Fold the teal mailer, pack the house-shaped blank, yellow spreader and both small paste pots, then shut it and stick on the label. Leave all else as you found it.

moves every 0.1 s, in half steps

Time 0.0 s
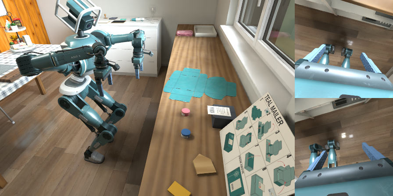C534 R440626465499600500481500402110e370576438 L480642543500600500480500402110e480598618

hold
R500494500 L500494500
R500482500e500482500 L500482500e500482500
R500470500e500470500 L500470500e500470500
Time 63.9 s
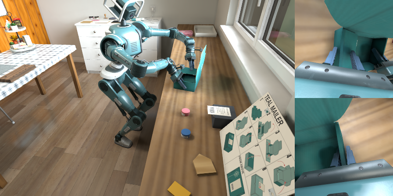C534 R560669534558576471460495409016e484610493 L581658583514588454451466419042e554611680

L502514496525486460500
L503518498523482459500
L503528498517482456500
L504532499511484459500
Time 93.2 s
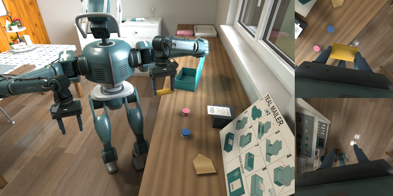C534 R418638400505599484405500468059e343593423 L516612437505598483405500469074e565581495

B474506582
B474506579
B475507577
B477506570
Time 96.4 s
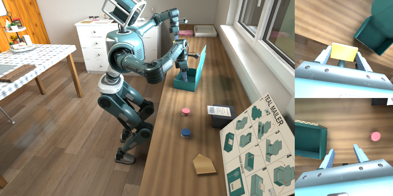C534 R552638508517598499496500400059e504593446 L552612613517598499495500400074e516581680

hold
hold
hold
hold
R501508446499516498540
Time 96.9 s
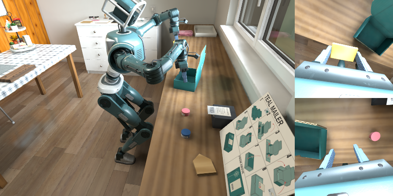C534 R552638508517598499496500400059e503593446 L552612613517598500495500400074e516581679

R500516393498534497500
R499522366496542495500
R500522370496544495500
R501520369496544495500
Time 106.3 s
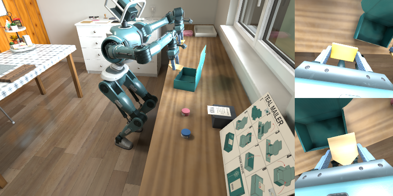C534 R546636550519598491461500408079e491588491 L561612616516598494463500407074e548581691

R598534588496504485500
R595550585495502484500
R591566583495502484500
R583570577494502487500
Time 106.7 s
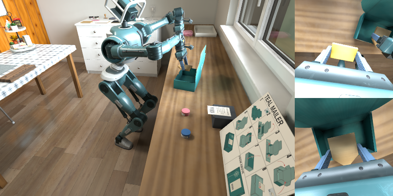C534 R565647568528595487459500409079e506591510 L561612616516598494463500407074e548581691

R554548549
R521518517499500496500
R503502500
hold
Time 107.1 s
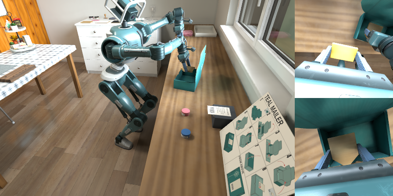C534 R570651572531594486459500409079e511595518 L561612616516598494463500407074e548581691

R502506499
R508540494
R514576489e502536499
R511592491e502542503
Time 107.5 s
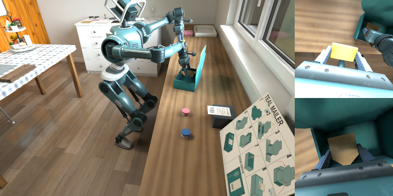C534 R571662570531594486459500409079e511599518 L561612616516599494463500407074e548581691

R506582498e502538506
R500564500
R500536500
R500516500
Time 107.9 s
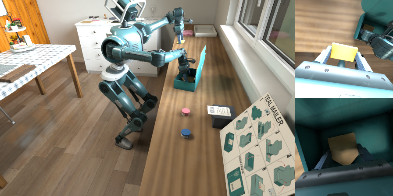C534 R572673570531594486459500409079e511605519 L561612616516598494463500407074e548581691

hold
hold
R500506500499502498511
hold
hold
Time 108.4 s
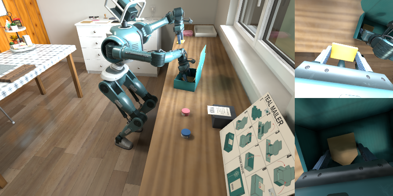C534 R572673570531594486458500409089e511606519 L560612616516598494463500407074e548581691

hold
R500502500
R500480500
R498450501
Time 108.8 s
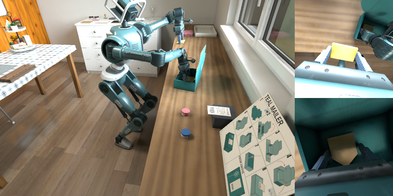C534 R572670570531594486458500409090e511605519 L561612616516599494463500407074e548581691

R497406502
R490388503e495438494
R486414496e492450486
R482458484e488474479 L501504494
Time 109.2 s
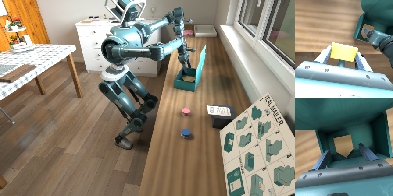C534 R570652570532594486458500409090e510595517 L561612616516598494463500407074e548582691

R478486459501502502500e480488462 L507528464502500503500
R469496435501504502500 L514558430503502508500
R463496404500506500500 L518568412505504509500
R454496383500508500500 L516570411503504508500
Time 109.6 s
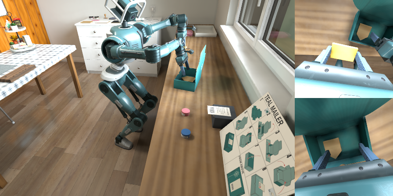C534 R563650554531594485456500410090e504593505 L563623602511599497462501408074e553583680

R449496364500508500500e414498400 L516570411502504509500
R448498353498508501500e399494404 L518570412502502509500
R445498340498510501500e384498408 L519572411503502508500
R445500337498510501500e380506422 L516570411503502508500
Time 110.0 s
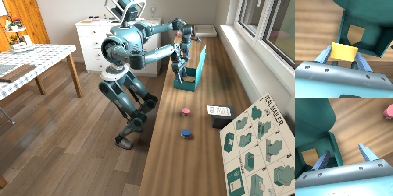C534 R552650523530594483450500413090e483593485 L567638584504600499460501408074e558589662

R447500333500510500500e378512436 L516568411503504508500
R448500334498510501500e382514450 L516566416501504507500
R453498341498510501500e394508466 L510542449
R460500349501510502500e411508478 L505516481
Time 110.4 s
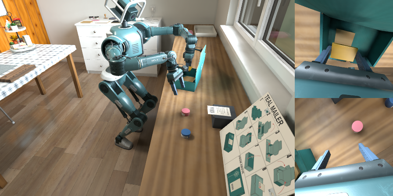C534 R541650489529594481444500417090e458595474 L570649570500600500458500409074e558595645

R469500361501510502500e433510486 L502500499500500500500
R475504365500510500500e454506493
R484510370498508501500
R490514371498508501500
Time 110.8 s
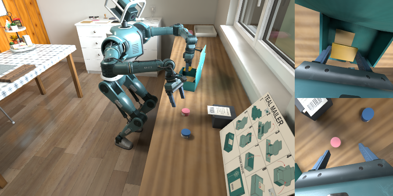C534 R537651461527594480439500421090e448597472 L570648570500600500458500409074e558595645

R496516368500508500500
R500522370500508500500
R505524371500506500500
R509524379499506498500
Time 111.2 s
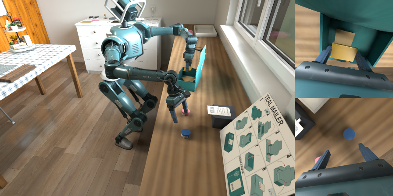C534 R537655434526594479435500424090e452600472 L570648570500600500458500409074e558595645

R506516424e539502507 Le500498500
hold
hold
R502500503500502500500
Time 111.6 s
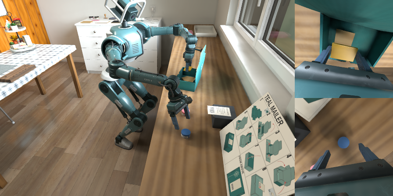C534 R538657427526594477434500425090e457600473 L570648570500600500458500409074e558595645

hold
hold
hold
hold
R508530491500500500482 L508538501
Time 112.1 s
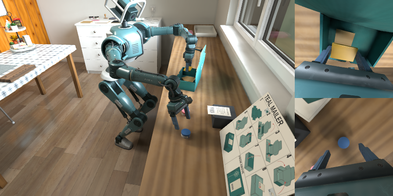C534 R538657427526594477434500425088e457600473 L570649570500600500458500409074e558595645

R518560484 L516576500
R521572481 L513592500
R517558486 L504578499
R511540491 L498558501
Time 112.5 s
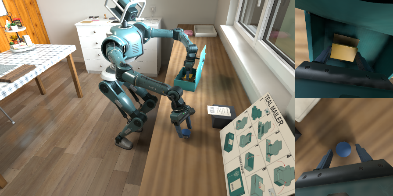C534 R541670423526594477434500425072e464605475 L572666570500600500459500409074e558603644

R508526494 L498538501e499514498
R503514495 L500516500
L498508501
hold
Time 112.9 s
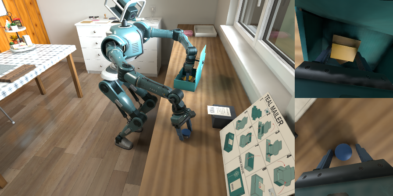C534 R542673423526594477434500425072e467607477 L572668570500600500459500409074e558605644

hold
R500500500500500500460 L498508501500500500512
R500500500500500500460
R500500500500500500460
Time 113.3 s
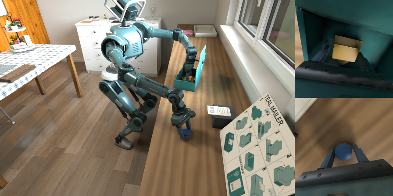C534 R542672423526594477434500425053e467607476 L572668570500600499459499409085e558605644

R500500500500500500460
R502500499500500500460
R502500499500500500490
R500496500501500502490 L499502498
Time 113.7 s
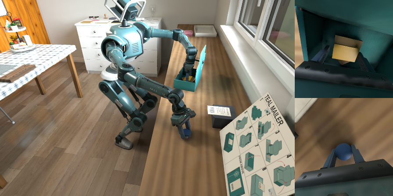C534 R542672423526594477434500425045e467607476 L572668570500600499459499409085e558605645

R500474500501500502490 L499482498
R501446502 L497454500
R499424506 L497410502
R498418514499498498500 L495390509
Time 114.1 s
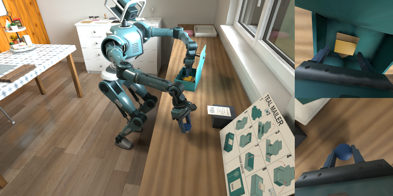C534 R542661424526594477434500425045e466603476 L571656571500600500458500409086e559601645

R500428538499496498500 L495408539499500496500e503448543
R499440567500496500500 L497446574498500494500
R502450600500494500500e456474489 L500470607497500492500
R505454623500492500500e461472493 L501480621495500491500
